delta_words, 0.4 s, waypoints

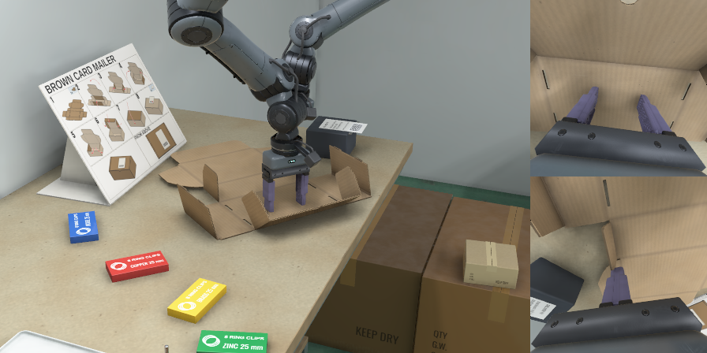R 60 644 1663, -11 98 16, -83 0 -56, 0. L 52 703 1456, 0 100 0, -89 0 -45, 70. Base. Camera 1517, 0 40 92, 100 -1 0

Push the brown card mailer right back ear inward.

R right 23 up 21 near 40 tipaway 3 tipleft 2 L left 1 down 6 near 1 tipaway 0 open 1 B500500500
